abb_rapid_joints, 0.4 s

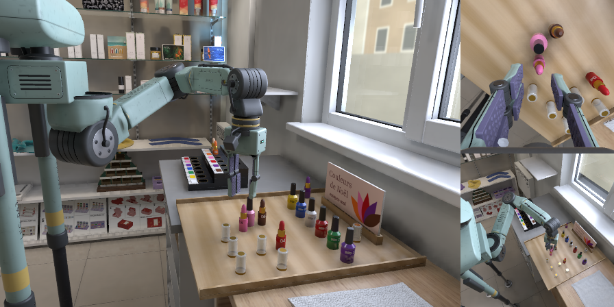R joints -57 108 76 126 -113 -90 -122, 584 -67 117, 0 0 -100, 76 -65 0, 35. Torso joints 610. Base. Camera 390 -801 402, 21 95 -25, 98 -21 2
MoveAbsJ [-56.6,108.4,76.1,126.2,-113.0,-90.1,-121.6], vmax, fine, tool0;
g_MoveTo 35.2;
Set_torso [609.9];
Set_base [0.0,0.0,0.0];

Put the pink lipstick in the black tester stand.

MoveAbsJ [-56.2,108.5,77.8,126.3,-112.1,-88.6,-127.0], vmax, fine, tool0;
Set_base [-0.1,0.0,0.0];
